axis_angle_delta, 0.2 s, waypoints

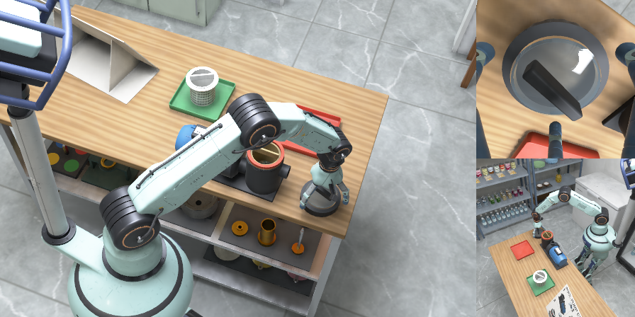R 482 -319 43, -1 1 -100, -14 99 1, 136, tips 0 -76 147, 65 38 147, -66 38 147. Base. Camera -503 -555 1625, 50 27 -82, 50 -86 2

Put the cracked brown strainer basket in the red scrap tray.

position: 0.0 0.0 3.6; rotation: 0.51 0.85 -0.09 0.1; thumb: 0.0 0.1 0.0; index: 0.0 0.0 0.0; middle: 0.0 0.0 0.0
base: 0.0 0.0 0.0
